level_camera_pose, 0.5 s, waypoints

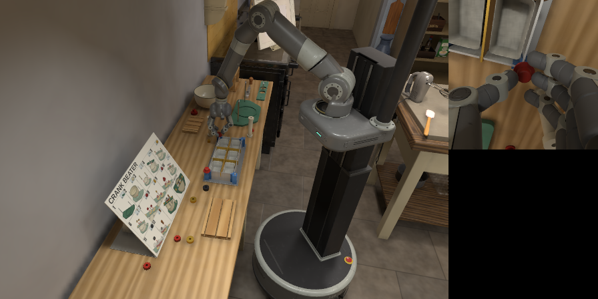R -15 946 1401, -5 100 0, -100 -5 -5, 17, tips 0 -19 175, 30 14 177, 0 22 178, -30 13 176. Base. Camera 1036, 1 61 79, 100 -1 0
R496736600495600500400495495017t500500500i500500500m500500500r500500500 B500500500

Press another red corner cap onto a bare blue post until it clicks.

R499719602495600501401495513034t500490501i500513501m500506500r500514502
